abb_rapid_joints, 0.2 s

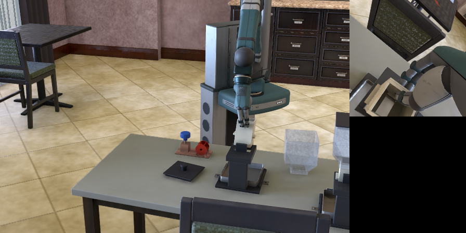R joints 42 15 105 31 8, 468 -342 961, -5 16 -99, 65 -74 -15, 5, tips 15 35 124, 24 54 125, 7 55 125. Torso joints 527. Base. Camera 1693 -1330 1585, -81 46 -36, 50 87 -1
MoveAbsJ [42.1,14.9,105.4,31.3,7.9], vmax, fine, tool0;
g_MoveTo 4.9;
Set_thumb [14.7,34.8,123.9];
Set_index [24.0,54.5,124.6];
Set_middle [7.0,54.9,124.9];
Set_torso [527.3];
Set_base [0.0,0.0,0.0];

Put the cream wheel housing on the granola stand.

MoveAbsJ [42.2,15.5,105.7,30.3,7.9], vmax, fine, tool0;
g_MoveTo 0.0;
Set_thumb [15.4,43.7,121.3];
Set_index [23.0,51.0,123.5];
Set_middle [6.2,48.4,121.8];
